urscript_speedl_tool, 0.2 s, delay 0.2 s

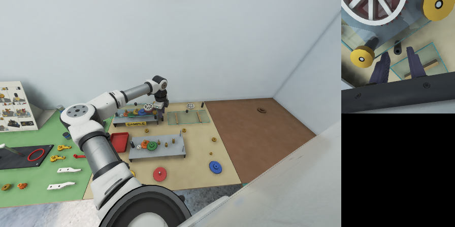R -57 528 526, 0 100 0, 30 0 95, 32. Base. Camera 594, 0 71 71, 100 0 0

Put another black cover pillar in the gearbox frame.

speedl(in_tool([0.001, -0.009, 0.057, 0.00, 0.00, 0.00]), a=5)
rq_move(181)
set_base([0.000, 0.000, 0.00])
